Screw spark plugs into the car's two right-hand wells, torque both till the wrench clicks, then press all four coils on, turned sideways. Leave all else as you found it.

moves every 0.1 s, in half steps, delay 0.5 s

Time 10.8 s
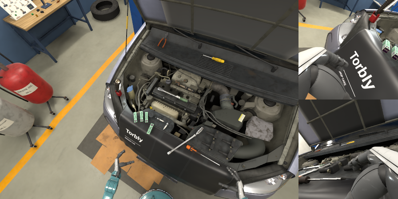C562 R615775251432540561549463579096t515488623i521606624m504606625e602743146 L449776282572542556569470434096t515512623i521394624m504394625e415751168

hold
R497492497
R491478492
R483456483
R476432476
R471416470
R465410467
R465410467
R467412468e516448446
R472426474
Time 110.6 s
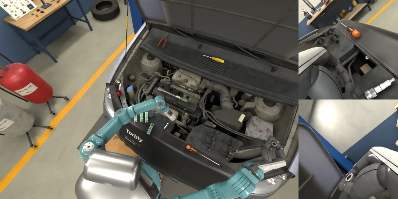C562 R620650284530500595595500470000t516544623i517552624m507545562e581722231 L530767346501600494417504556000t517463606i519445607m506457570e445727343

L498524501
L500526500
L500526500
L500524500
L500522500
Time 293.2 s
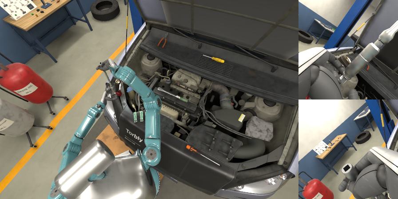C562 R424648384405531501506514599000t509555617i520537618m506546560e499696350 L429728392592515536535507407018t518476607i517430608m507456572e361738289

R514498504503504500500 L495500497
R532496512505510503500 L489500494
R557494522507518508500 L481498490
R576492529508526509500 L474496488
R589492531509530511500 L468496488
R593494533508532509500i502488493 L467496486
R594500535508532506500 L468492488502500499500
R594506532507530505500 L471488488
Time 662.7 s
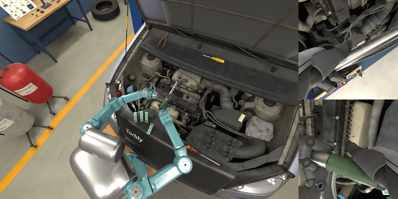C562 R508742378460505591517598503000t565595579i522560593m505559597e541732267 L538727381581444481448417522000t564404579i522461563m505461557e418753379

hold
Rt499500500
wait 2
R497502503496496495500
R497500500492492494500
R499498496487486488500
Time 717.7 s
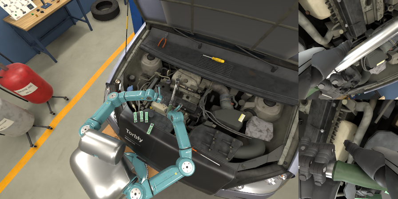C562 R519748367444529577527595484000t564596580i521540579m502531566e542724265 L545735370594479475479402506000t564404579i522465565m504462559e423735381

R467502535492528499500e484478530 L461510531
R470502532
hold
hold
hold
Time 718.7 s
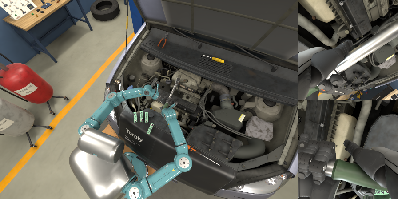C562 R512748373452529583523595480000t564596580i521540578m502530566e540722269 L539735372590480461482402509000t565404579i521465565m504462559e422737382

R559488473496474490500 L547498512499450493500
R566486472495470488500 L550496509499446490500
R576484471497466487500 L559496507501446489500
R580484473499466490500 L563494506502448490500
R558484484498476494500 L546496507499464493500
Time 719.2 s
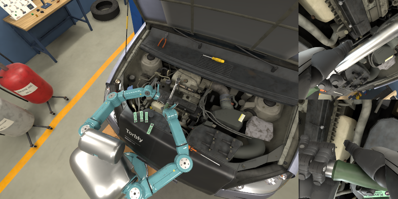C562 R514748372450530581524595480000t564596580i521540579m502530566e541722268 L541735372592480466482402507000t565404579i521466565m504462559e422736382

R527484495497490497500 L524498509497480497500
R507488502
R501492502500500497500 L503504503
L501506502
R500494500
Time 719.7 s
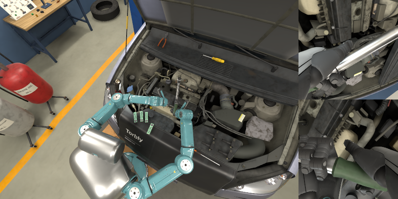C562 R530746364430535562537592489000t564596579i522541578m503530567e541721267 L557731375596474510474403496000t565404580i522465563m506464554e435730374

hold
hold
hold
R500498500500502503500 L503514503501498504500
R500500500500502506500 L504518502502496509500
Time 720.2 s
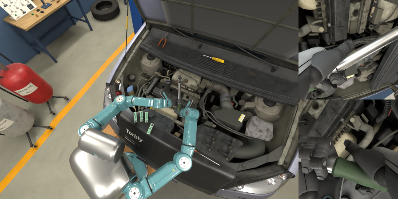C562 R534744363426535557537593490000t564596579i522541578m503531567e539720270 L560730376595474518474404496000t565404580i522465564m506464554e439730371

R503500500501502504500 L504518502502496506500
hold
R500496500 L501512502500498500500
L500510503
hold
hold
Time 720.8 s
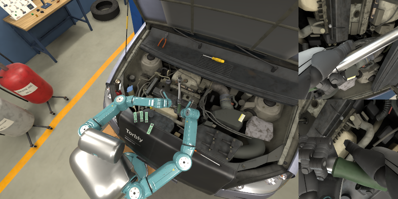C562 R534744363425533557533594490000t564596579i522541578m503531567e539721270 L560731376596477518477403496000t565404580i522465563m506464554e440729370

hold
R500494500500500506500 L503514503502496509500
R500492500502500514500 L504518502503496516500
R501494502502502511500 L504516502503496513500
hold
hold
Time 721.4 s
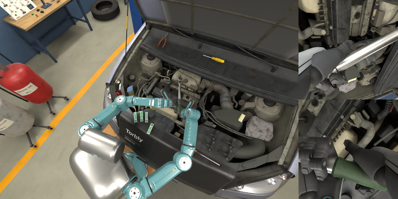C562 R534745363424531557532594491000t565596579i522541578m503531567e539721270 L561732376596478518479402496000t565404580i522465563m506464554e441728370

L497510503
R500496500
hold
hold
R500496500497502497500
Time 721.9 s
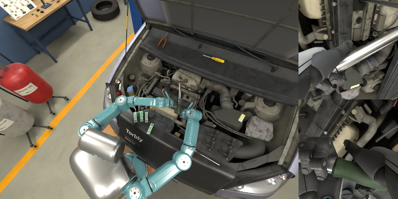C562 R534744363422525557524597492000t565596579i522542578m503531567e539722271 L562733376597486519487401494000t565404580i522465563m505464553e443726367

hold
R500494500500502506500 L501516502502496509500
R500492500502502514500 L503520503503496516500
R500494500502502511500 L501518502502496514500
hold
L497512503500498500500
L498510501
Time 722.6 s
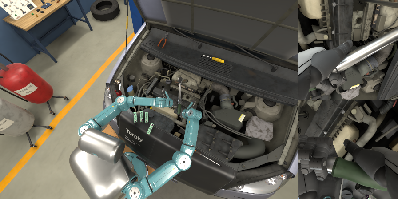C562 R534744363422525557524597491000t565596579i522542578m503531567e539722271 L561733376597487519488401494000t565404580i522465563m505464553e443726367

R503496500497502500500
hold
hold
R500496500
L498512501
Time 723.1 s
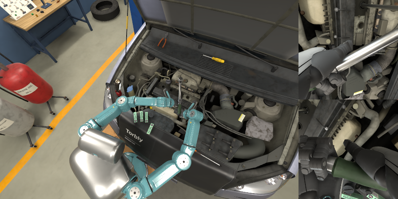C562 R534743363420518557517598493000t565596579i522542578m503532568e539724271 L562735376598494519495400493000t565404580i522466562m505464553e445724365

hold
R497496503497504497500 L494512502500500500500
R478498508496514501500 L479514503498514504500
R459500517495524504500 L459516504497530505500
R452500521494530505500 L451518505495538507500
R454498524495534507500 L453516507497540508500
R453498528494536508500 L450516512497542508500
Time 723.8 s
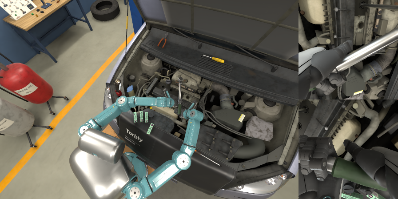C562 R534743363420518557517598493000t565596579i522542578m503532567e538724272 L562735376598494519495400493000t565404580i522466562m505464553e445724365

R451498532494536508500 L448516516497544508500
R457498533492534507500 L453514520498538507500
R463498530493532504500 L459514523497532505500
R468498528t498501500
Rt497501500 L473514527498516501500
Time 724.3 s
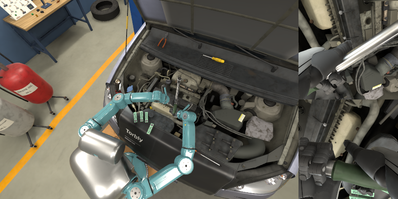C562 R526744367430515570510599489000t565596580i521541579m502532567e541726267 L554736373600500493500400497000t564403579i522465563m504463556e437726373

Rt497502499
Rt497501499
R505500506
Rt501499500 L488514516
Rt504498501 L486514517499504498500
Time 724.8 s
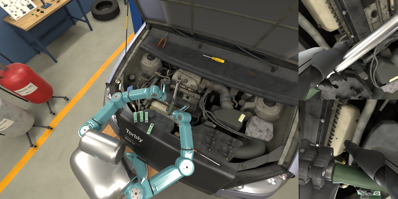C562 R521744369438512577503599488000t564596580i521540580m502532568e542728265 L549736371597503474503400498000t563402578i522465564m504462559e434727376

R500498506496510495500 L490514516502494496500
R498498507498504491500 L495512518503484495500
R495498507499504490500 L493510517503484492500
R494496508499506493500 L492510515503488492500
R494496508498506494500 L491510514500494494500
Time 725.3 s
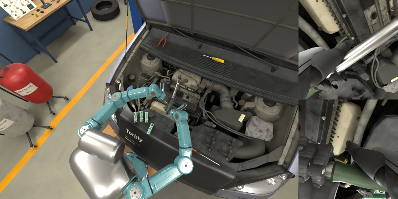C562 R518744372440513579504599487000t561597579i521540579m502532567e541727267 L547736373596504472504400498000t564403579i522466564m504463558e433727376

hold
hold
hold
R489496512496510498500 L485512513500506500500
R485496516496514501500 L481512514498510501500
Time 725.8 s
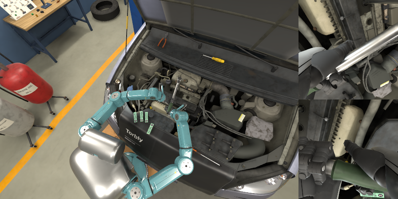C562 R518744371438513577508599490000t564596580i521540578m503531567e542727266 L548736374599500485499400494000t565404579i522466563m505463555e431727377

R482496519496516501500 L479512516498512501500
R482498519496516501500 L478512517498514501500
R480498520494518500500 L476512518498514501500
R479498521494518500500 L475512520498514501500
R479498521496520501500 L475512520498516501500
R480498523496520501500e495486507 L475514520497516503500
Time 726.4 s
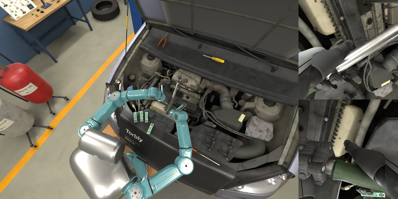C562 R518744372440513579508599489000t564596579i521540579m503531567e542727266 L547736374598501482500400494000t565404579i522466563m505463555e431727378

R482498521e494484511 L477512520
Re494486511 L480512520
hold
hold
R485498519492516499500 L479512521498508501500
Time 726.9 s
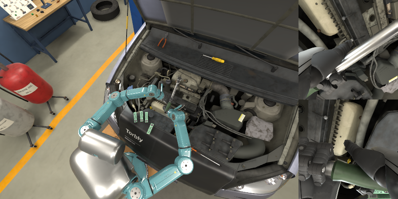C562 R516744373444512582505599489000t564596580i521540579m503531567e541727267 L545736374596503472501400495000t564404579i522466563m504463557e430728378

R483498523493518501500 L477512523498512501500
R481498524493520501500 L476512524498512501500
R481498524 L476514524498512501500
R480498523492520499500 L476514524498512501500
R480498523492520499500e494480511 L474514525497512503500
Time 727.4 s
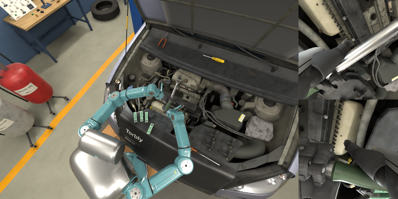C562 R515744374445511583505599490000t564596580i521540579m502531567e541727267 L544737374595503470502400495000t564404579i522466564m504463557e429728378

R479498524493520501500e493480514 L474514525497514503500
R480498526491522502500e492480515 L473514527498514501500
R478498527e490480516 L473514527498514501500
R478498527490522501500e489480518 L471514528497514503500
R486502523490522498500e492480512 L473514527497514503500
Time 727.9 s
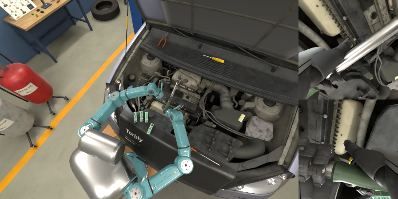C562 R514744375448510585503599490000t564596580i521540579m502531567e541727267 L543737374594504465503400495000t564403579i522465564m504463558e429728379

R501502510493518501500e497484503 L483516517497514503500
R499500508493514501500e497488503
hold
R500500506
hold
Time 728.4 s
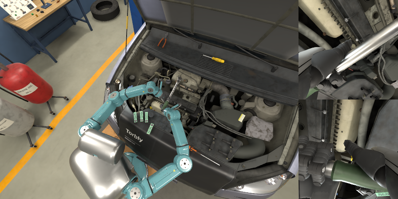C562 R510743378451510587501599489000t564596580i521540578m503531567e540726269 L540737375592505460504400495000t564404579i522466564m504463557e429728379

hold
hold
R515500492495498494500 L506512513500482494500
R530498479497484487500 L525510507502460487500
R540498473498478486500 L537508502502452485500
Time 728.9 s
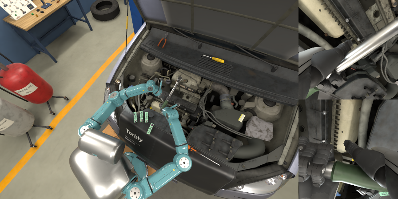C562 R510744378454510588501599489000t564596580i521540579m502531567e540726270 L539737375590506457505400495000t564404579i522466564m504463557e429728379

R546496470498476486500 L540506497502454485500
R553496467496476490500 L544506493501462489500
R558492466495474494500 L546506492498468491500
R559492470495474494500 L547508496498468494500
R555492475496474495500 L544508499498470494500
